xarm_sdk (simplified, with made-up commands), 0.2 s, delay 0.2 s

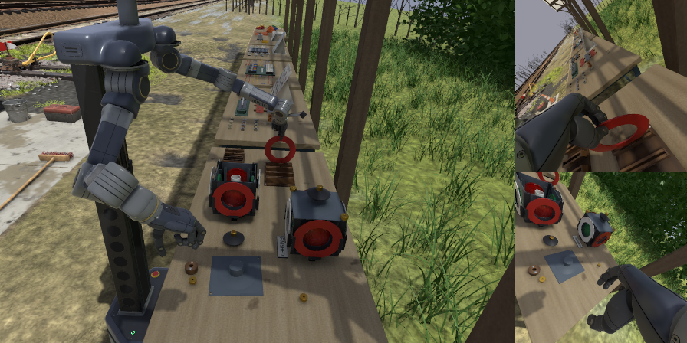R 295 -571 302, 0 0 -100, 87 50 0, 58, tips 15 10 124, 24 83 125, 6 83 125, -10 40 66, -21 39 59. L 590 411 179, 0 9 -100, -1 -100 -9, 0, tips 15 -41 123, 24 -51 125, 6 -52 125, -10 -43 56, -22 -42 51. Base. Camera 468 -1160 841, 1 87 -48, 100 2 5
right.set_servo_cartesian([294.5, -571.5, 301.6, -179.9, 0.0, 119.8])
right.set_gripper_position(511)
right.move_thumb(14.7, 10.3, 124.2)
right.move_index(24.0, 83.0, 125.4)
right.move_middle(6.2, 83.1, 125.1)
right.move_ring(-10.0, 40.4, 65.8)
right.move_little(-21.3, 38.9, 59.3)
left.set_servo_cartesian([589.8, 411.3, 178.9, -175.1, 0.0, -0.4])
left.set_gripper_position(0)
left.move_thumb(15.2, -40.9, 123.0)
left.move_index(24.2, -51.3, 125.2)
left.move_middle(6.5, -51.8, 124.6)
left.move_ring(-10.4, -42.6, 55.6)
left.move_little(-22.1, -42.2, 50.9)
base.move(0.0, 0.0, 0.0)

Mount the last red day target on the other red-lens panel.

right.set_servo_cartesian([294.4, -571.4, 301.7, -179.9, 0.0, 119.8])
right.set_gripper_position(507)
right.move_thumb(14.7, 10.4, 124.3)
right.move_index(24.0, 83.1, 125.4)
right.move_ring(-10.0, 40.2, 65.5)
right.move_little(-21.0, 38.9, 59.5)
left.set_servo_cartesian([589.9, 411.4, 210.8, -175.1, -0.1, -3.6])
left.move_thumb(25.1, -90.7, 82.7)
left.move_index(14.3, -21.5, 106.2)
left.move_middle(2.9, -24.8, 104.6)
left.move_ring(-10.7, -42.9, 55.3)
left.move_little(-21.4, -41.4, 51.6)
base.move(0.0, 0.1, 0.0)
